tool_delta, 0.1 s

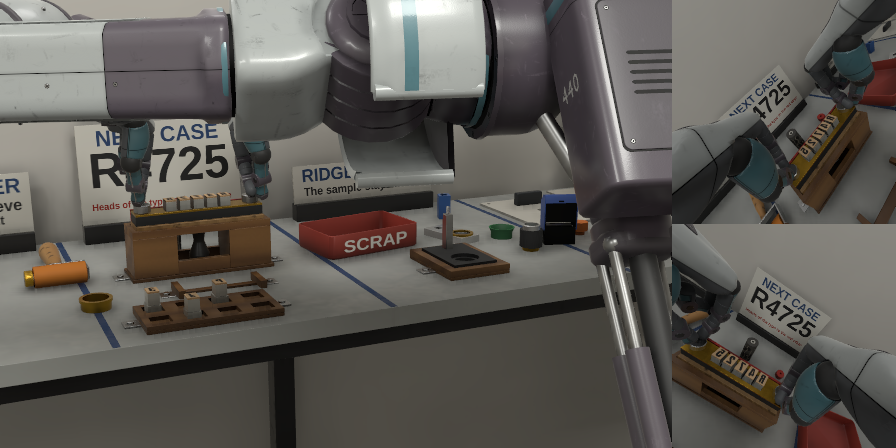R -131 318 1521, -1 100 -1, -39 1 92, 0, tips 13 49 150, 28 50 148, 9 54 93. L -301 312 1458, -3 100 4, 1 4 -100, 0, tips 27 -51 149, 24 -71 154, 9 -56 79. Base. Camera 1240, 0 24 97, 100 1 0

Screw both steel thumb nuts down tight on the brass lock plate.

R495502512500499502500t509501501i497514506m500500500 L515503517497503505500t499480490i506529486m500500500
